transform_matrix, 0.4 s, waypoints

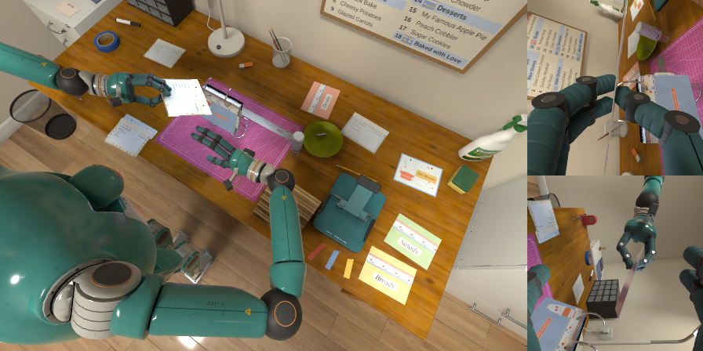R 391 -138 305, -11 99 -5, 5 6 100, 120, tips 0 -69 145, 12 68 146, -12 68 147. L 460 59 328, 57 -78 -27, -40 2 -92, 0, tips 0 6 145, 12 -6 146, -12 -7 146. Base. Camera 218 -458 948, 28 20 -94, 55 -83 -1
right matrix: -0.993 0.047 -0.105 0.391 -0.103 0.058 0.993 -0.138 0.052 0.997 -0.053 0.305; gripper: 0.120; thumb: 0.000 -0.069 0.145; index: 0.012 0.068 0.146; middle: -0.012 0.068 0.147
left matrix: -0.719 -0.402 0.567 0.460 -0.627 0.023 -0.778 0.059 0.300 -0.915 -0.269 0.328; gripper: 0.000; thumb: 0.000 0.006 0.145; index: 0.012 -0.006 0.146; middle: -0.012 -0.007 0.146
base: 0.000 0.000 0.000

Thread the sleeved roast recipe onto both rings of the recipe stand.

right matrix: -0.994 0.083 0.070 0.395 0.077 0.095 0.993 -0.130 0.076 0.992 -0.100 0.297
left matrix: -0.538 -0.591 0.600 0.500 -0.794 0.116 -0.597 0.052 0.284 -0.798 -0.532 0.342; thumb: 0.000 -0.008 0.138; index: 0.012 0.007 0.140; middle: -0.012 0.004 0.141
